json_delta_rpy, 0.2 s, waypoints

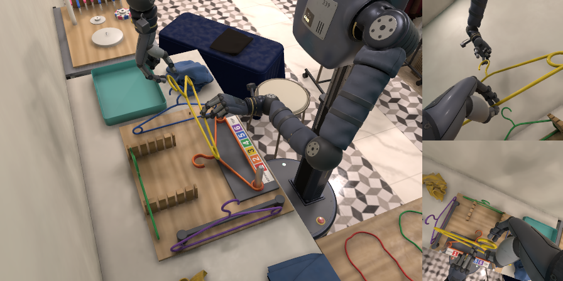R 585 -21 474, -59 24 -77, 77 -10 -63, 24, tips 14 27 124, 24 66 125, 7 67 125, -10 41 65, -22 40 58. L 478 2 286, 86 -10 -50, -49 7 -87, 3, tips 14 -36 124, 23 -53 126, 6 -54 125, -10 -43 56, -22 -41 51. Base. Camera 752 750 1111, -23 -59 -77, -93 37 0

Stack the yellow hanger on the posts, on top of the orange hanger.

{"right": {"position": {"x": 17.9, "y": -7.0, "z": 22.8}, "rotation": {"roll": -0.1, "pitch": 0.0, "yaw": 0.0}, "thumb": {"thumb_x": 0.1, "thumb_y": -0.1, "thumb_z": 0.0}, "index": {"index_x": 0.0, "index_y": 0.1, "index_z": 0.0}, "middle": {"middle_x": -0.1, "middle_y": -0.9, "middle_z": -0.1}, "ring": {"ring_x": 0.0, "ring_y": -1.1, "ring_z": 0.3}, "little": {"little_x": 0.1, "little_y": 0.0, "little_z": 1.2}}, "left": {"position": {"x": -12.4, "y": -0.5, "z": -6.1}, "rotation": {"roll": -0.1, "pitch": 3.8, "yaw": 0.5}, "grip": 0.00, "thumb": {"thumb_x": 1.6, "thumb_y": -16.2, "thumb_z": -5.4}, "index": {"index_x": -1.0, "index_y": 8.0, "index_z": -3.0}, "middle": {"middle_x": -0.6, "middle_y": 7.2, "middle_z": -3.7}, "ring": {"ring_x": -0.5, "ring_y": 0.5, "ring_z": 0.4}, "little": {"little_x": 0.5, "little_y": 0.4, "little_z": 0.4}}, "base": {"forward": 0.1, "left": 0.0, "turn_left": 0.0}}
